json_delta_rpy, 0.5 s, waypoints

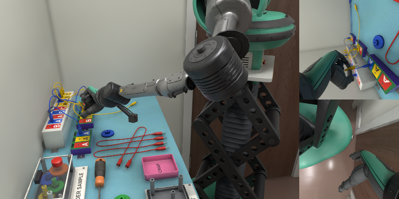R -21 -270 450, -68 -6 -73, 73 -6 -68, 96, tips 15 -12 123, 21 106 124, 4 106 125, -13 107 122, -28 104 102. L 454 365 916, 75 31 -58, -42 90 -6, 1, tips 18 -34 106, 19 -55 108, 7 -45 63, -10 -43 56, -22 -42 51. Base. Camera -104 953 1319, 40 -81 -42, -90 -43 -3

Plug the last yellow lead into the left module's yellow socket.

{"right": {"position": {"x": 0.1, "y": 0.0, "z": 0.1}, "thumb": {"thumb_x": 0.0, "thumb_y": 0.1, "thumb_z": 0.0}, "index": {"index_x": 0.0, "index_y": -0.1, "index_z": 0.0}, "middle": {"middle_x": 0.0, "middle_y": -0.1, "middle_z": 0.0}, "ring": {"ring_x": 0.0, "ring_y": -0.1, "ring_z": 0.0}}, "left": {"position": {"x": 9.8, "y": 34.7, "z": -43.6}, "rotation": {"roll": 4.9, "pitch": -8.8, "yaw": -0.5}, "grip": 0.00, "thumb": {"thumb_x": -1.0, "thumb_y": 1.0, "thumb_z": -1.0}, "index": {"index_x": 1.0, "index_y": 3.0, "index_z": -2.0}, "middle": {"middle_x": 0.0, "middle_y": 1.0, "middle_z": 0.0}, "ring": {"ring_x": 0.0, "ring_y": 0.6, "ring_z": 0.2}, "little": {"little_x": 1.0, "little_y": 1.0, "little_z": 1.0}}}
